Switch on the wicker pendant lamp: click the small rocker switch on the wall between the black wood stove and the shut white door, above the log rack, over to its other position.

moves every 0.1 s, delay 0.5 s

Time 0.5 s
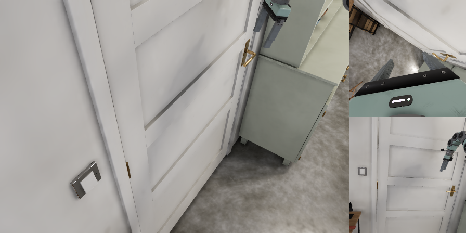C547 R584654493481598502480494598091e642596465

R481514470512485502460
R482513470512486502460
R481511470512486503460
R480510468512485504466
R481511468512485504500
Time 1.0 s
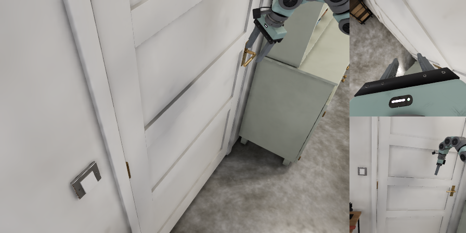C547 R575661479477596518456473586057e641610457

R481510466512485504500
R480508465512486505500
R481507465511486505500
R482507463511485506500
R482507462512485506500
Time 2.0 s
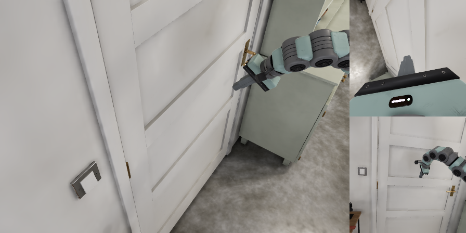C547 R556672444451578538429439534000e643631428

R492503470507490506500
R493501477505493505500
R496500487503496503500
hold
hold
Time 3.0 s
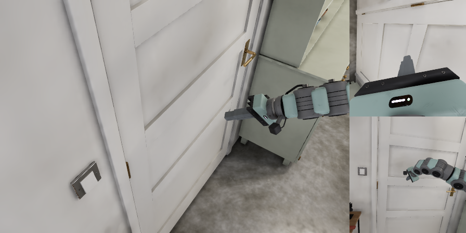C547 R545676414427559535435424492000e650643408

B512478513
B517470518
B521463522
B525457526
B528451530
B530447532
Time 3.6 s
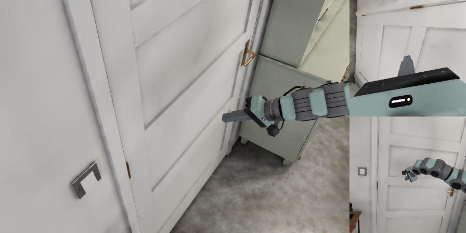C547 R542676411426559533436424491000e648644407

B532444534
B533443535
B534442536
B533443535
B532445533
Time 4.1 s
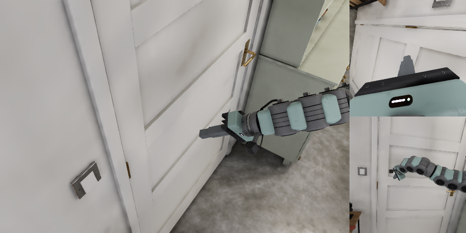C547 R521676392423559526437424485000e628644399

B530449531
B528453529
B524458526
B520464522
B516472517
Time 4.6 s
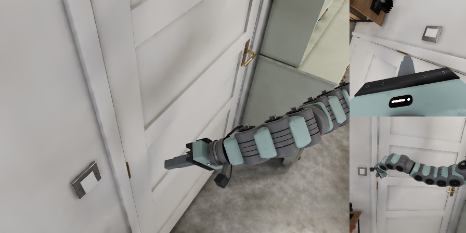C547 R495676363420559515439424477000e600644385

B511480512
B506488507
R500501500500499500500
R500500500
hold
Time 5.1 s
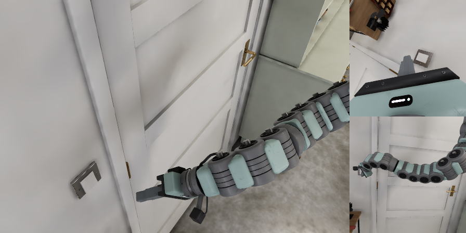C547 R478676339419559507442424471000e580644370

hold
hold
R493503503
R484506507
R475508512
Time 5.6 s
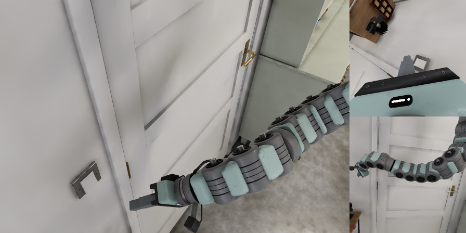C547 R476676335419559505443424469000e575644367

R470509515
R466511518
R464510518
R467510518
R472508516
R479505513
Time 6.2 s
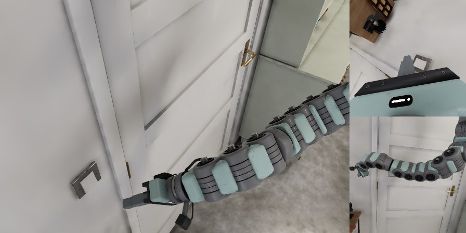C547 R471678337419559506443424469000e573642366

R483503510
R487502509
R490501507
R492500505
R493499504
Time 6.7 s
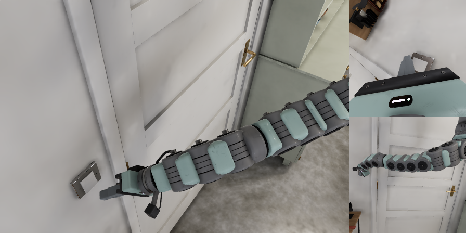C547 R452683346419559506443424469000e563633361

R496499503
hold
hold
R504500497
R512499492500500500540
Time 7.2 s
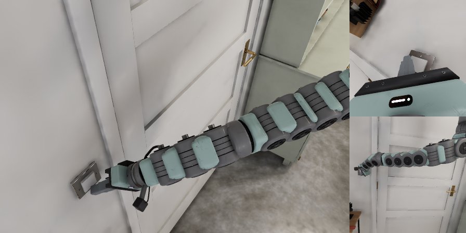C547 R445684350419559505443424469000e557630363

R525497487500500500540e525507493
R534492483500500500540
R540489482500501500540
R541487482501501501540e531519508
R539489482501500501540e524517512
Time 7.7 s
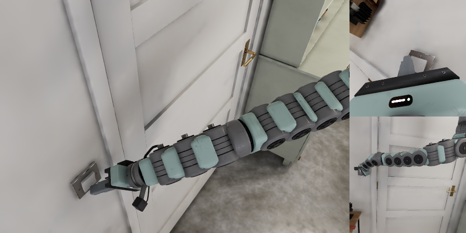C547 R446684350419559505443424469000e557630363

R534491485501500500540e515512513
R525493488500501500540e507510510
R516497493500501500540e502509506
R508499496500500499540e499505503
R503500499500500499540
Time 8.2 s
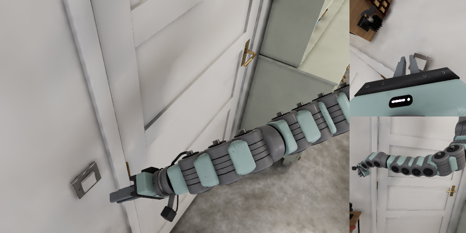C547 R465679341419559505443424469018e572635363

R500501500500500500540
R500501501500500500540
R500500501500500500533
hold
hold
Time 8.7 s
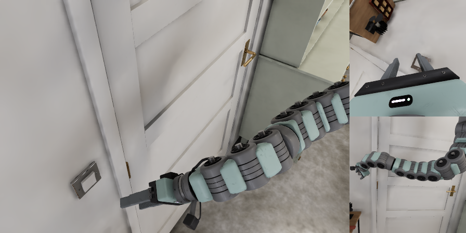C547 R475676336419559505443424469063e576640368

hold
hold
hold
hold
hold
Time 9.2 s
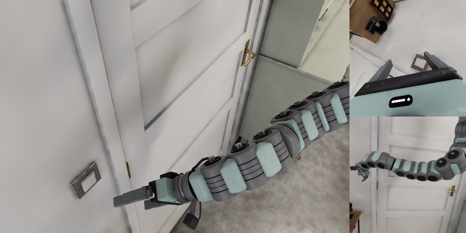C547 R475676336419559505443424469108e576641368

hold
hold
hold
hold
hold
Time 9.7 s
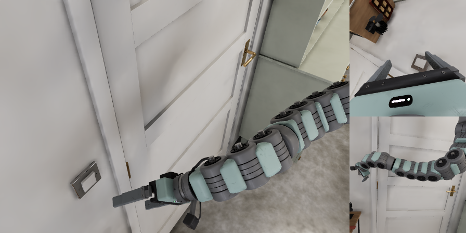C547 R475676336419559505443424469110e576641368

hold
hold
hold
hold
hold
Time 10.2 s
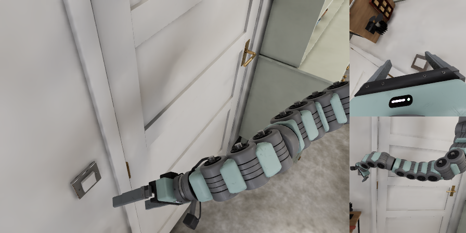C547 R475676336419559505443424469110e576641368

done
